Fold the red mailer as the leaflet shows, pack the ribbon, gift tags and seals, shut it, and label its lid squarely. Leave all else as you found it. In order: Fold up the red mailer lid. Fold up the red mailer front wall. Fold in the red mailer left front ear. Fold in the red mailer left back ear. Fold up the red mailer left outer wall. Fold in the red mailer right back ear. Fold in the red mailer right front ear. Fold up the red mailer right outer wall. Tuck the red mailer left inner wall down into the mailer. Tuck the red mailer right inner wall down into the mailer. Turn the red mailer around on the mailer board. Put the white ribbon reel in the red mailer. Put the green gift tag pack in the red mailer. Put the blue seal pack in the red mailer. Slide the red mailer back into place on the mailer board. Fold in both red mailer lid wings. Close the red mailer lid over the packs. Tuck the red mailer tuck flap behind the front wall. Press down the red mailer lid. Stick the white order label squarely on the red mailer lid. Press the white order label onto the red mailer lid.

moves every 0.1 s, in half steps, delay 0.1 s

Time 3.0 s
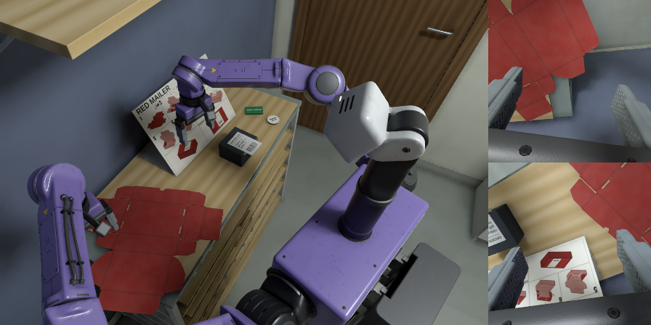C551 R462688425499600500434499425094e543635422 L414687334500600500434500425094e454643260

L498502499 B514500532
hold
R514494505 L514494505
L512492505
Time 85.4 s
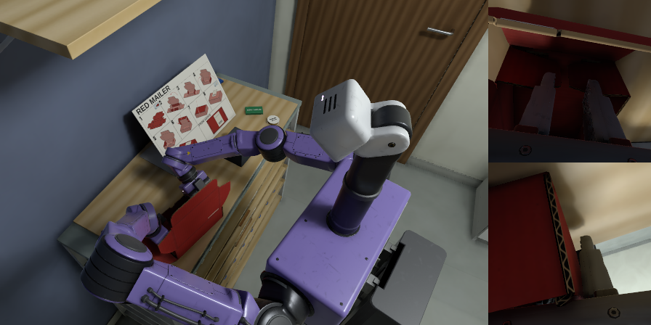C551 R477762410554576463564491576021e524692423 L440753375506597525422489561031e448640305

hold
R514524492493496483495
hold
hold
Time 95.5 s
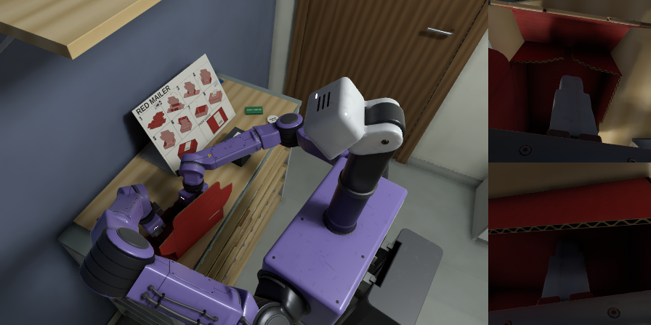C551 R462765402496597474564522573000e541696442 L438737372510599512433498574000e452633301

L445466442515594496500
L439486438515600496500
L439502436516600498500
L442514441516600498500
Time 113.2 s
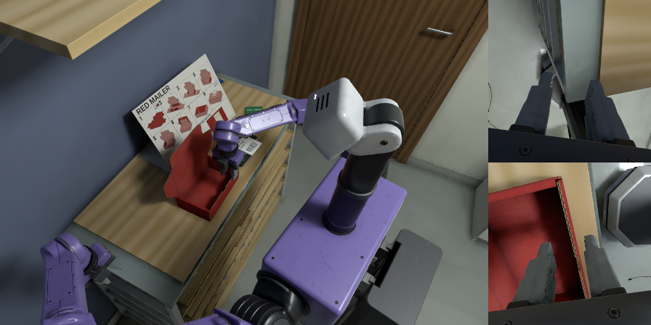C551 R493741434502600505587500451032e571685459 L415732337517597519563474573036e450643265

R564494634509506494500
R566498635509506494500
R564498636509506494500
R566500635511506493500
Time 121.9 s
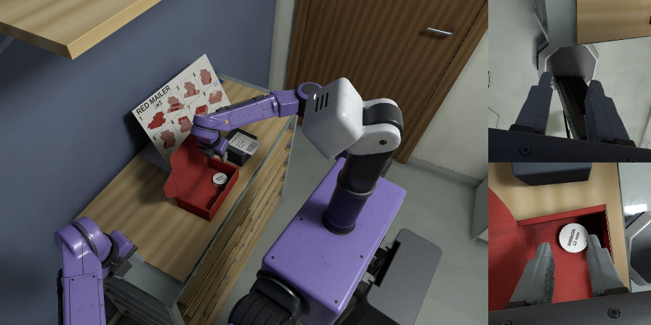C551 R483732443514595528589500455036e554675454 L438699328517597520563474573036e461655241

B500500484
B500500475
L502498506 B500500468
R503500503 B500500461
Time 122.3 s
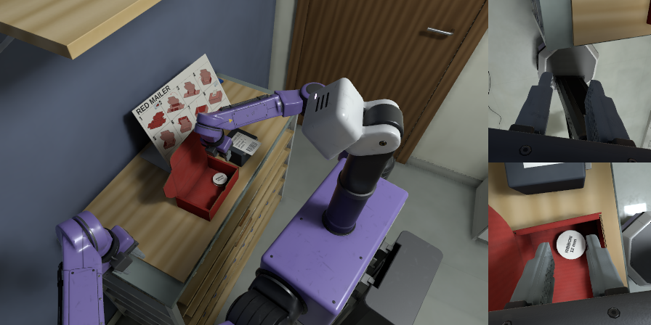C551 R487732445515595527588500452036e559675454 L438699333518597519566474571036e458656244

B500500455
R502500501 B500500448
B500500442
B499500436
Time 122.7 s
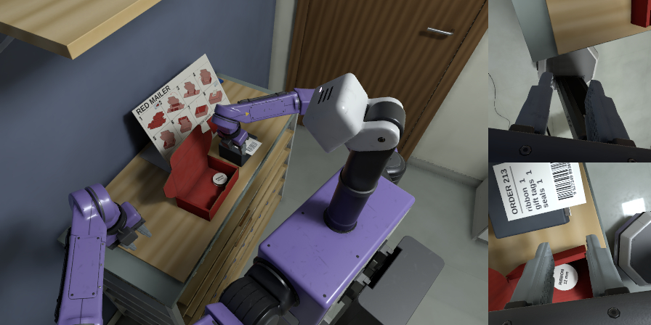C551 R505732455519595525580500440036e580675453 L440699351520597516575474560036e445655263

R502500501 B499500431
L502500501 B499500425
B500500421
B500500418
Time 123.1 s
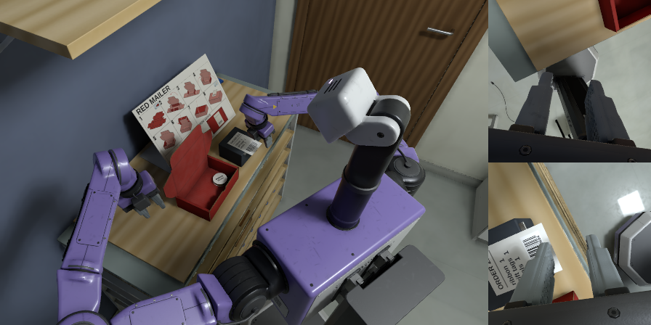C551 R531732464523595521566500425036e606675447 L447699375523597512586474544036e434655289

B500500415
B499500413
B499500411
B499500410
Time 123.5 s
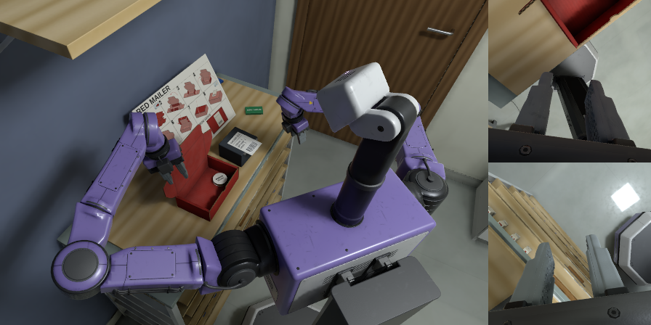C551 R560732468527595515549500413036e626675437 L459699398525597507593474526036e429655312

B499500409
R502500499 B499500409
B499499410
B500499412
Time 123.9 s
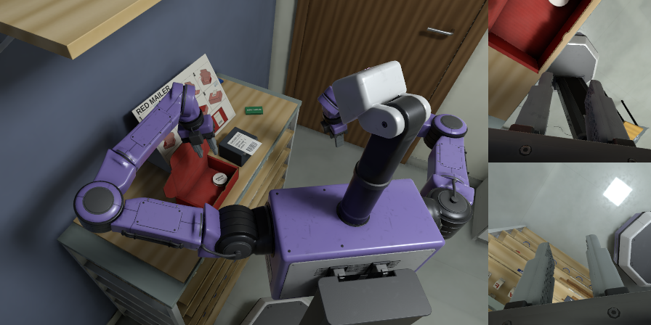C551 R599732462530595507523500403036e657675411 L483699424526597499597474498036e431655355

B500499415
B499499418
B499499422
B499499425
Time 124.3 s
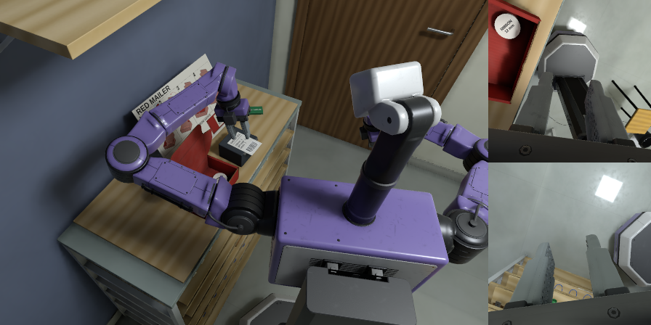C551 R627732452531595501502500400036e670675393 L505699439525597494594474478036e437655378

B499499430
R498500501 B499499436
R498500501 B500499442
B500499448
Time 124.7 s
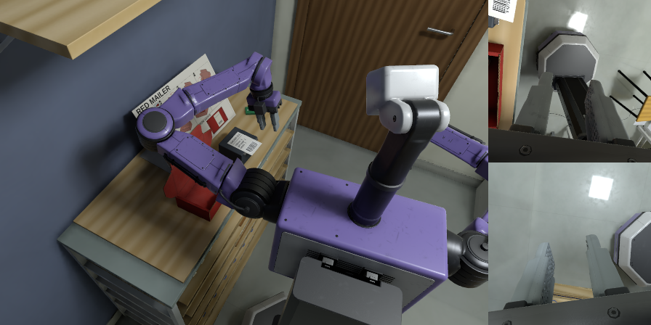C551 R652732434530595494480500402036e682675365 L530699448523597489587474458036e453655406

L498500501 B499499456
B499499463
R498498501 B499499469
L498500499 B499499476
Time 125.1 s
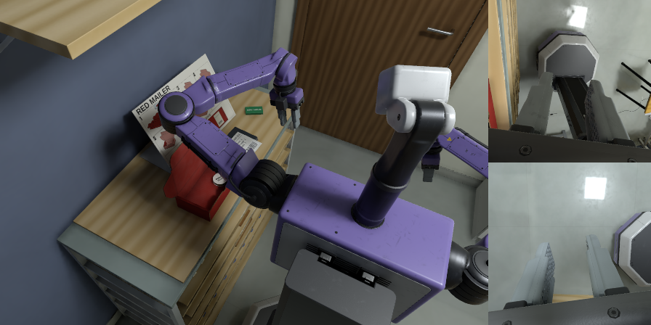C551 R663732424530595490469500405036e685675354 L544699451522597486582474448036e460655416

R499500502 B499499484
L496500499 B500499492
R496500501 B504499498
L498500501 B511499501
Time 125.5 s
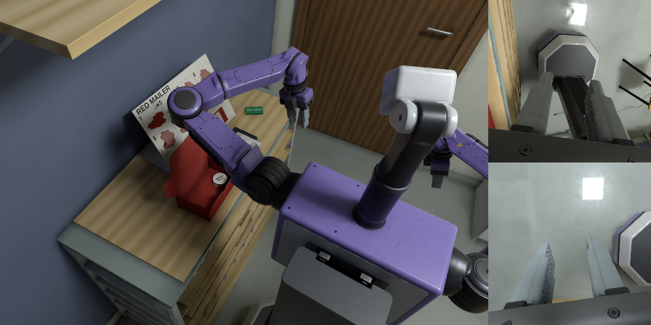C551 R668732418529595489464500407036e686675348 L550699452521597485579474444036e465656421

R501500502 B522499502
B534499506
B545500510
B553501512
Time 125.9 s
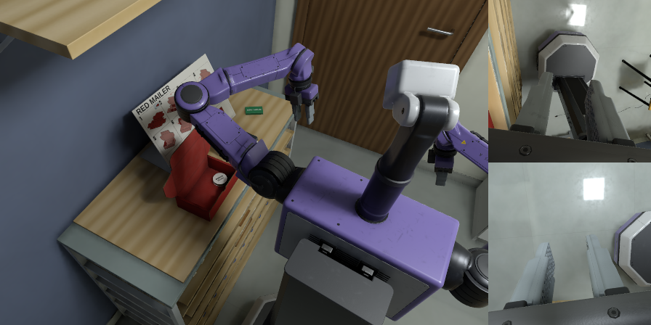C551 R674731424529595489462501407036e693675357 L557699460521597485578474443036e473655433

B560501511
B566501508
B570501507
B572502507
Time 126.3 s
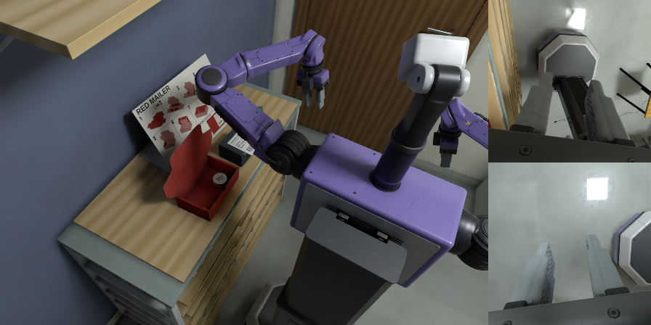C551 R687731447529595489463500407036e707675380 L569699481521597485578474443036e486655454

B572502506
B570502504
B567502502
B562502501
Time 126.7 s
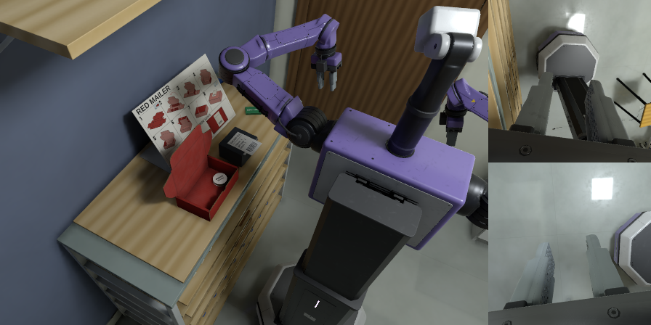C551 R702732473529595489464500407036e722675405 L584699506521597485579474444036e500655477

B555502499
B546502498
B537502498
B526502497
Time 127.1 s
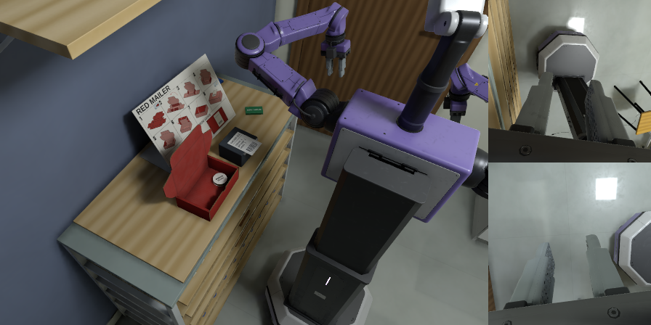C551 R713732492529595489464500407036e732675423 L594699525521597485579474445036e510655494

B515501496
B505501497
B500501503
B499501511
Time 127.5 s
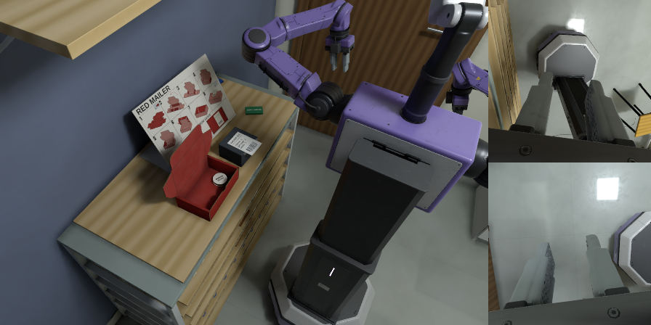C551 R716732496529595489464500407036e734675425 L598699529521597485579474444036e512655498

B500501520
B500501527
R497502505 L497502505 B500501532
B500501538
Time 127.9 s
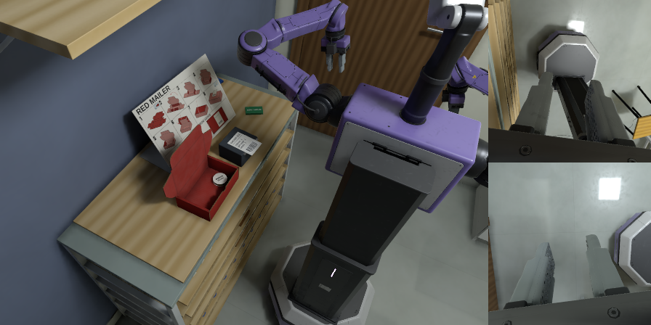C551 R711732500529595490468500405036e733675430 L592699528522597486581474448036e508655493

L497498497 B500501543
B500501549
B500501554
B500501560
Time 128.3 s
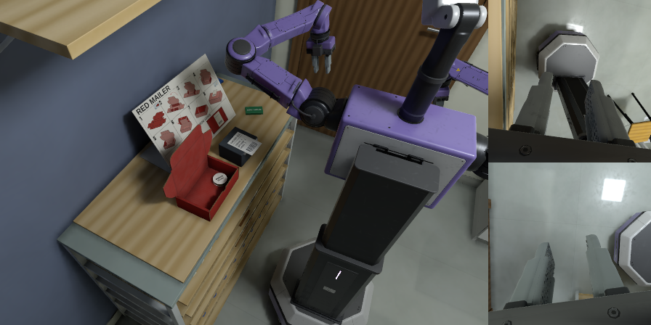C551 R697732513531595494481500402036e727675450 L575699524523597489588474459036e496656476

R499500502 B500501564
B500501568
B500501573
B499501577
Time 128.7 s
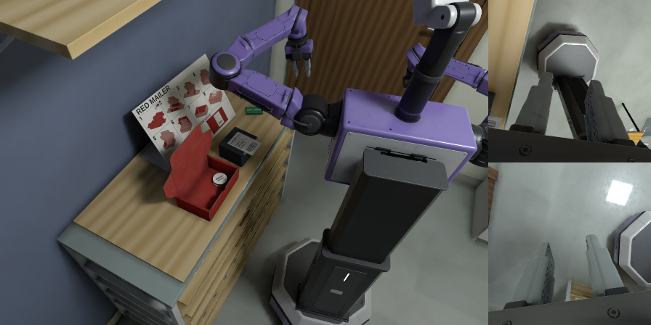C551 R679732526531595499497500400036e720675466 L557699518525597493593474474036e487656460

L498500499 B499502580
B499502583
B500502586
R500498500500498500500 B500502588
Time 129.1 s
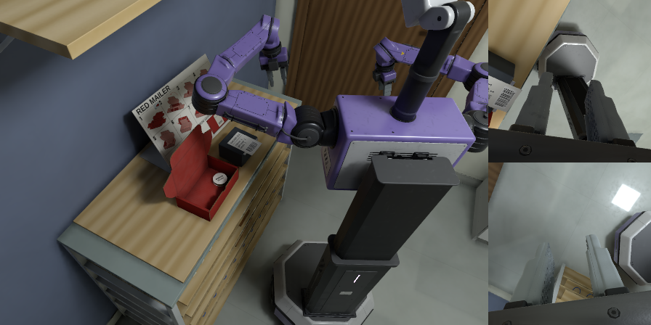C551 R647732540530595507522500403036e698675495 L530699501526597499597474498036e477656423

B500502590
R500500500 B499502591
R499500498 B499502592
L501498498 B498502592
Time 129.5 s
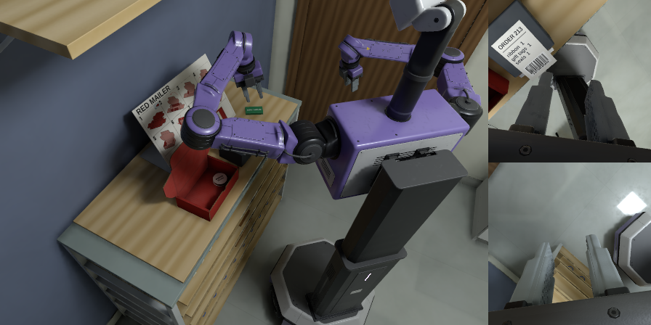C551 R616732545528595514544500410036e680675510 L511699482525597505595474519036e476656398

B499502592
B499502591
B499502591
B498502588
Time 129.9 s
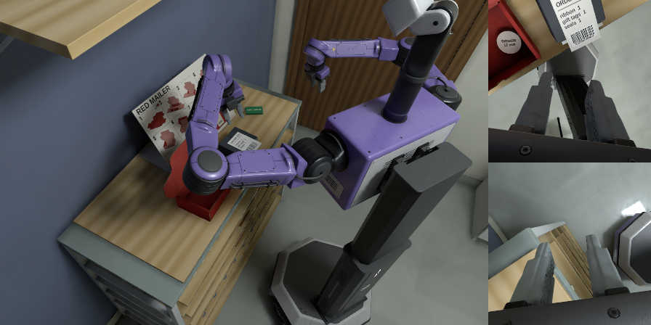C551 R575732541523595521568500427036e643675528 L493699450523597512585474546036e485656356

B498502587
B498502584
B498503581
B498503577
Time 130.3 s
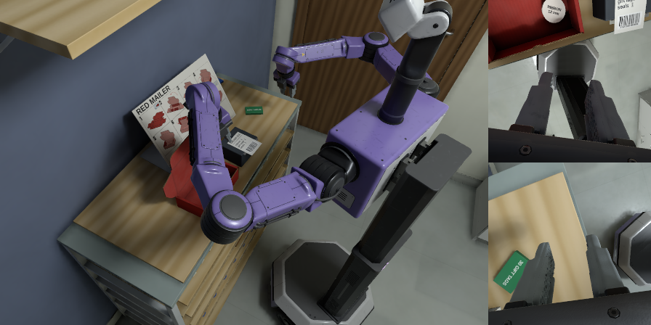C551 R544732529517595526584500445036e613675532 L486699421519597517572474565036e500656328

B498503574
B498503570
B498503566
B498503561
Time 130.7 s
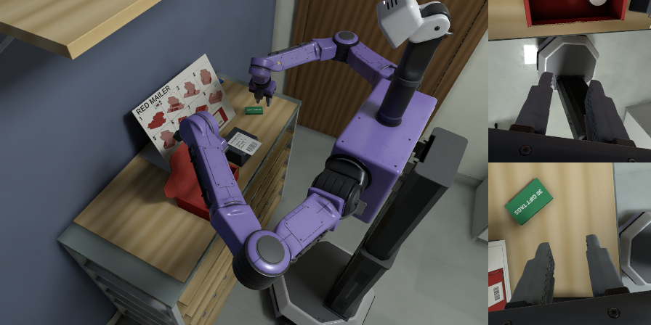C551 R520732513511595529593500464036e588675531 L486699396515597521557474578036e518656308

R502500501 L501500502 B498503555
B498503550
B498503545
B499504539
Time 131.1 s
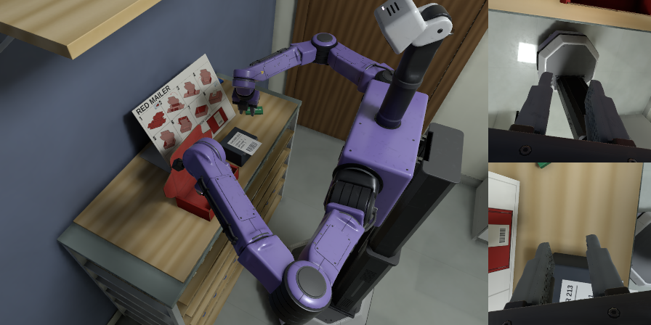C551 R506732500507595530597500477036e574675528 L488699379512597523546474585036e530656299

B499504533
R501500502500502500500 B500504526
L499500502 B500504519
B500504513
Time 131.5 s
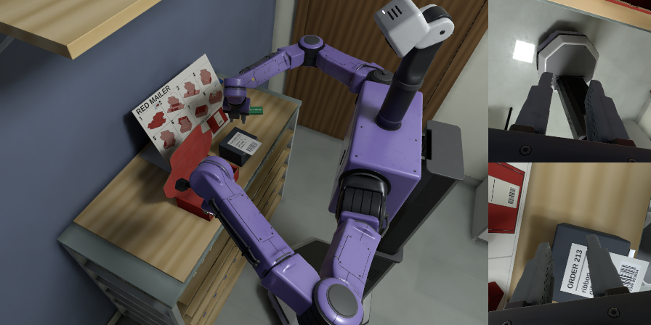C551 R497732489504595531599500487036e561675523 L492699366510597524536474589036e543656290

R501500504 L499500504
hold
hold
hold
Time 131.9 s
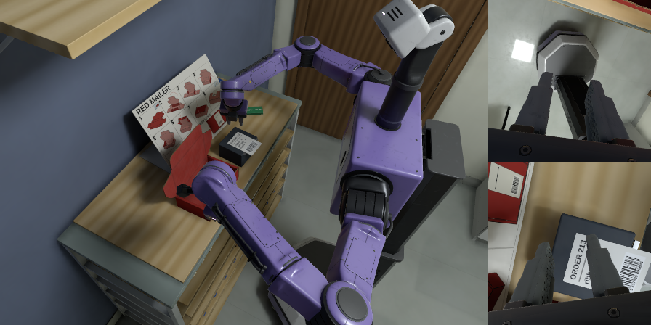C551 R496732488504595531599500488036e560675523 L493699365509597524535474590036e543655290

hold
R512510528500474500500 B500500500
R522520558500446500500
R535528584500424500500
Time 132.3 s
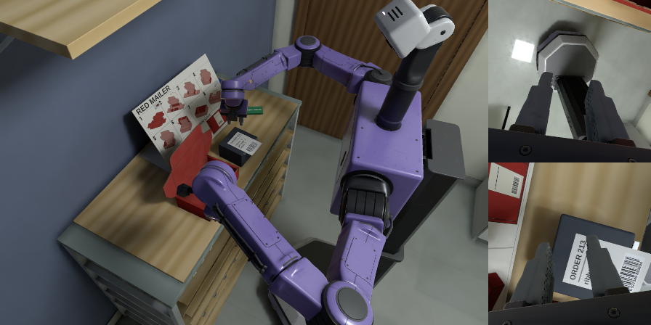C551 R497733490502595531600500495036e564676526 L492699365509597524535474590036e544655290

R537528589500418500500
R536528588500418500500
R534528586499418498533
R533528584499420498500
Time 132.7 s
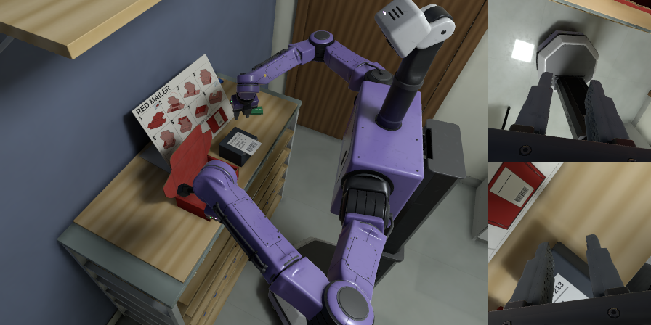C551 R503737505487595528591500542036e582677537 L493699365509597524535474590036e544655290

R534530586500420500500
R536530586500420500500
R536530588500420500500
R536528586500418500500
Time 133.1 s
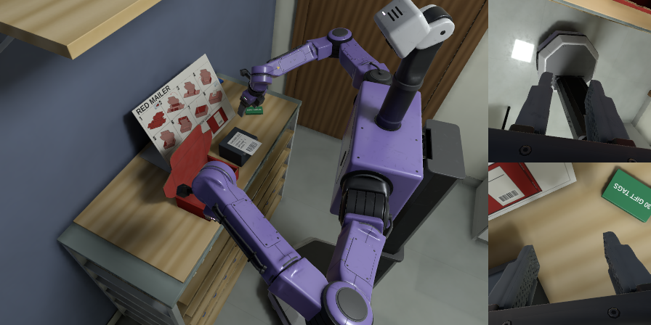C551 R509743520476595519561500579069e601678543 L493699365509597524535474590036e543655290

R534530586500418500500
R533530582500418500500
R530534579500422500500
R526542565500438500500
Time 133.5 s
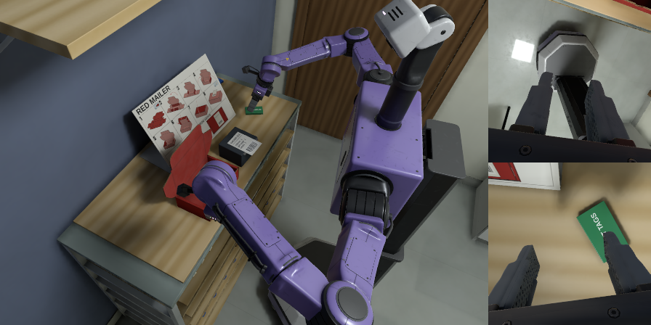C551 R515748534470595505517500599069e614678543 L493699365509597524535474590036e544655290

R520548551500456500500
R512538528500476500500
hold
R501504502
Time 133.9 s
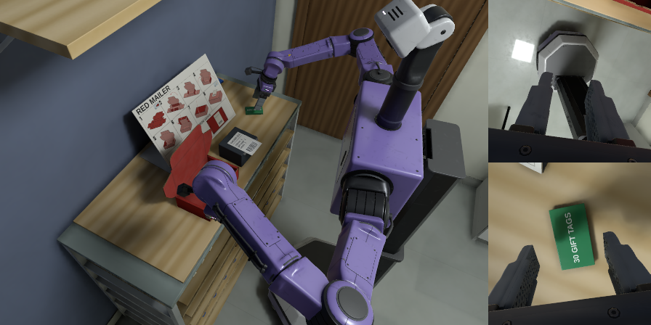C551 R518755542469595497492500600069e616678543 L493699365509597524535474590036e544655290

hold
hold
R491524498
R485548498
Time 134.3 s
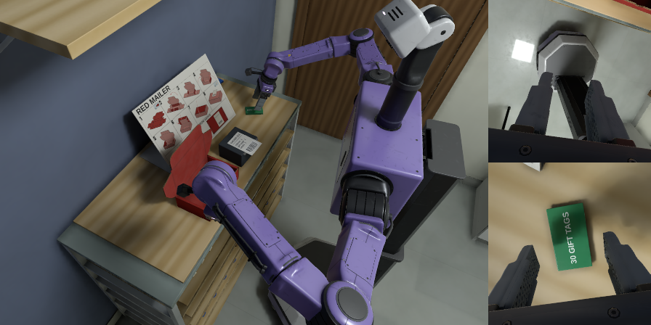C551 R518755542469595497491500600069e615678543 L493699365509597524535474590036e544655290

R481560497
R483550498500500500473
R489530499
hold
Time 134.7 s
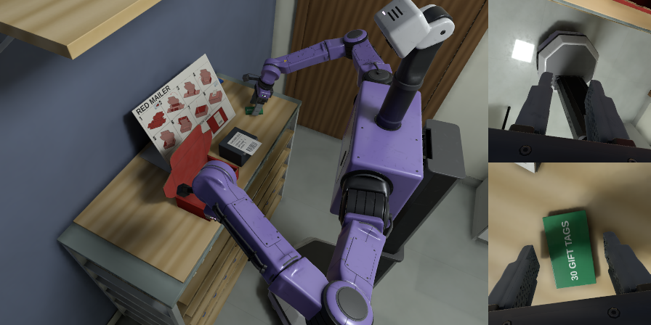C551 R515764542470595497491500600045e610680543 L492699365509597524535474590036e543655290

R499508498500500500495
hold
hold
R499506498
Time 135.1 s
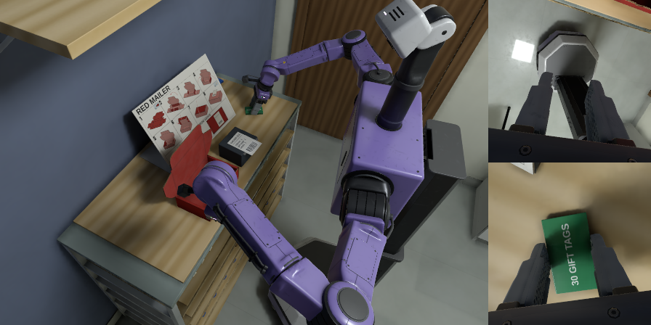C551 R515764542469595497491500600044e610680543 L493699365509597524535474590036e543655290

R500498500
R500486500
R500460500
R500440500
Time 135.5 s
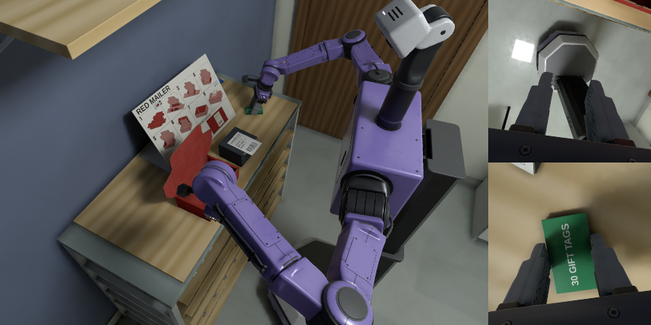C551 R515762542469595497491500600044e610680543 L492699365509597524535474590036e544655290

R501448498
R501470498
hold
hold
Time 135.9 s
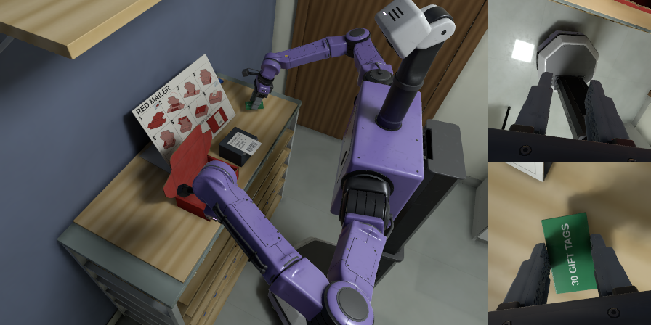C551 R515755542469595497491500600044e612678543 L493699365509597524535474590036e544655290

hold
R488474462500506500500e491504498
R475446422500512500500
R464424390500516500500
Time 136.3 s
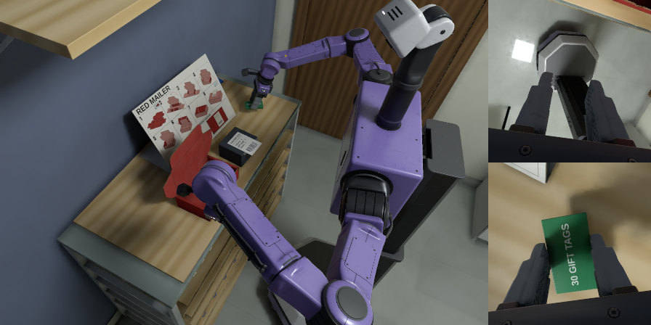C551 R513752537469595498494500600044e611679543 L493699366509597524535474590036e544655290

R462418382500516500500
R461418380500516500500
R462420382500516500500
R462420384500516500500
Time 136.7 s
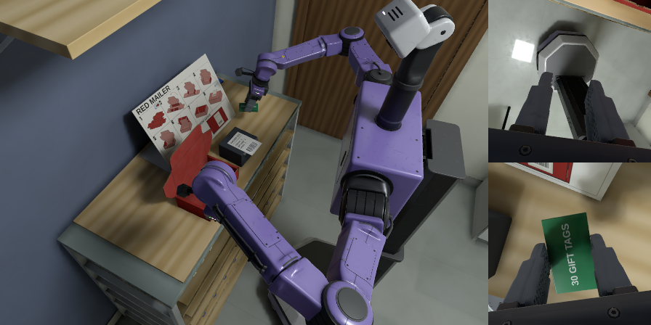C551 R507738516469595501504500600044e602676543 L493699365509597524535474590036e544655290

R462420384500516500500
R462420384500516500500e411478477
R462422382500516500500e404476468
R460434378500518500500
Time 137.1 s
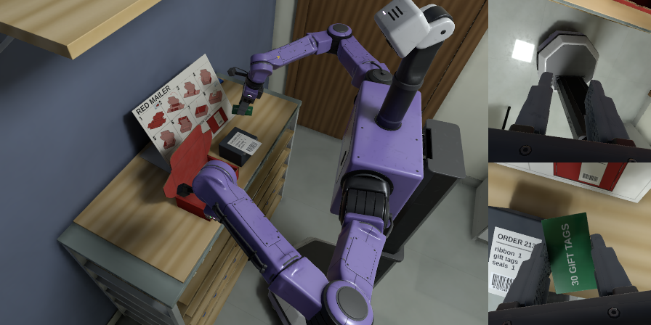C551 R501726499469595504513500599044e591673541 L493699365509597524535474590036e543655290

R459452374500518500500
R458488370500518500500
R458522370500516500500
R458548370499516502500
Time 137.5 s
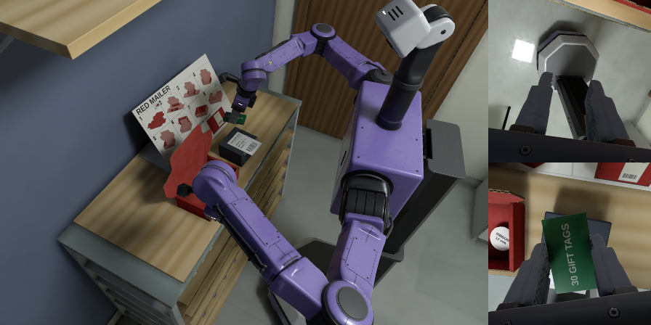C551 R493719477471595508523499597044e573669532 L493699365509597524535474590036e543655290

R458558370499516502500
R459560372499516502500
R459558372500516500500e415536395
R459558372500516500500
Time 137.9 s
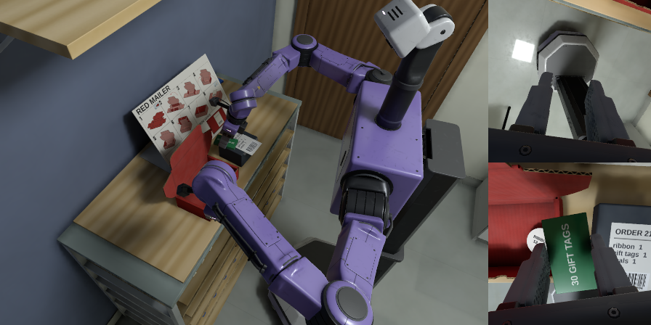C551 R485730453471595511534499594044e552673513 L493699365509597524535474590036e543655290

R459562372498516501500
R459568379499516502500
R460578393499514502500
R470578427
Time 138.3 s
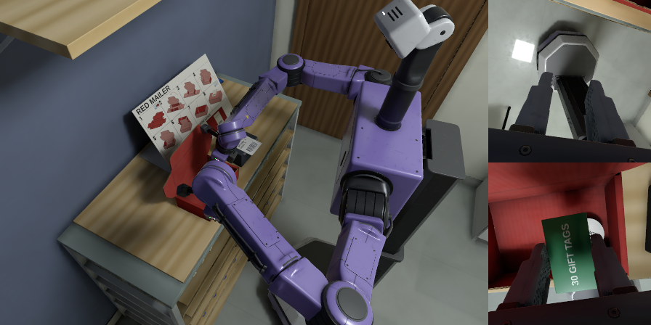C551 R479739434473595513542499591044e543678497 L493699365509597524535474590036e543655290

R480576464
R487572491
R490570503
R491566505
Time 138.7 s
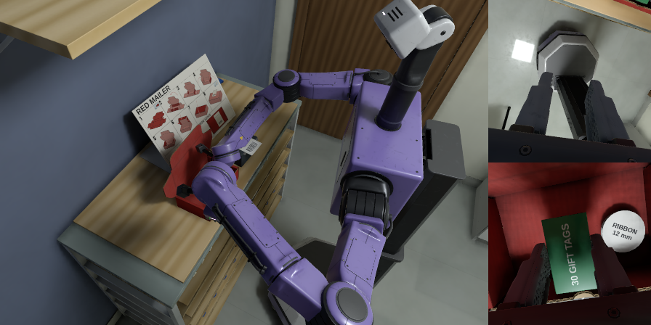C551 R475754426473595514545500590044e541687484 L493699365509597524535474590036e544655290

R491560505
R495548504
R499536502
R501520502
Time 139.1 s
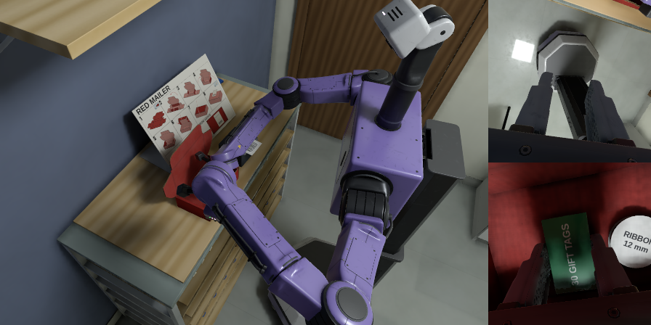C551 R474762427473595514544500590044e541691483 L493699365509597524535474590036e544655290

R501512502
hold
R500506500500502500510
R500506500500502500509
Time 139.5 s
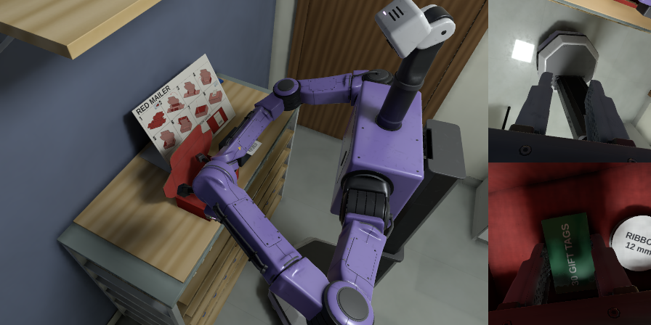C551 R474764427473595514545500590054e542693482 L493699365509597524535474590036e544655290

hold
hold
hold
hold
